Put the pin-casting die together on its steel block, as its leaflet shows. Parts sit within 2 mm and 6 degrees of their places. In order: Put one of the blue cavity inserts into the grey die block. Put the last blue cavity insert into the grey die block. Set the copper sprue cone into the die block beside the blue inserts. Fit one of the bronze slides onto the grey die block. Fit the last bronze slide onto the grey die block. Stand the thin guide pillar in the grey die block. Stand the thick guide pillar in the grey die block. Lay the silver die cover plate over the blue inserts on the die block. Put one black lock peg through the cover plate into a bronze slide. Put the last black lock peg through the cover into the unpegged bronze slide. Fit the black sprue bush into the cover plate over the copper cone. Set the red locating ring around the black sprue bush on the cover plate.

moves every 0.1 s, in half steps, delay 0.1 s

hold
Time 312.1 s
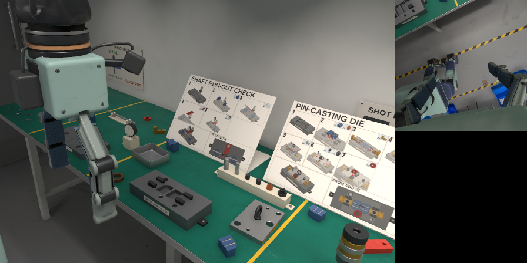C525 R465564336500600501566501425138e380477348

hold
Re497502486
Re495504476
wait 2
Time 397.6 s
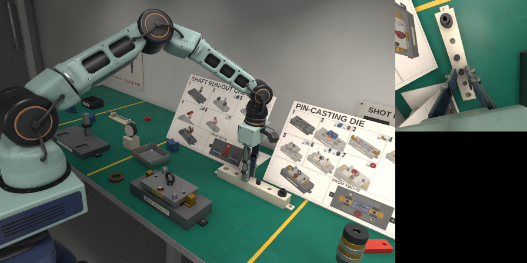C525 R550639468500600501434500425026e474527454

hold
hold
hold
hold
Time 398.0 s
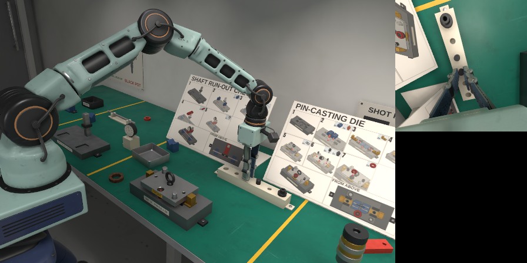C525 R550639468500600501434500425015e474527454

hold
R500498500
R500482500
R498464501
R496446500e482474500
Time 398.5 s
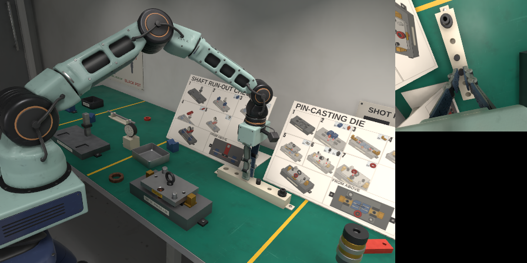C525 R550637468500600501434500425015e474526454

R489432496e475464499
R462424492
R430422486
R402444480
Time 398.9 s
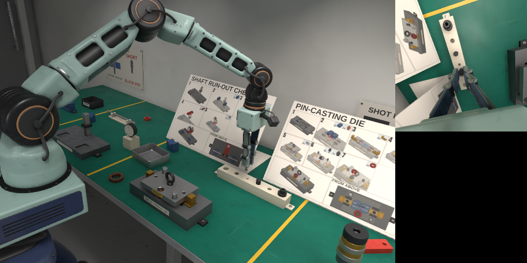C525 R547623467500600501434501425015e467517453

R387472476
R379488474
R377492474
R376494473
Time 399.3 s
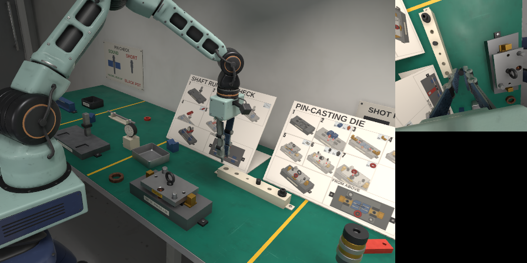C525 R524615462501600501434502425015e449499449

R379494474
R379496474499502503500
R380500475
R385512477
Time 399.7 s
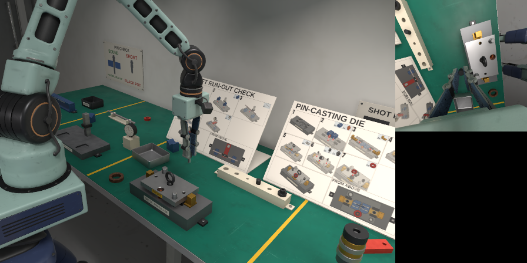C525 R497614457501600501434501425015e432486439

R398528480
R435542486
R470546493
R494528496
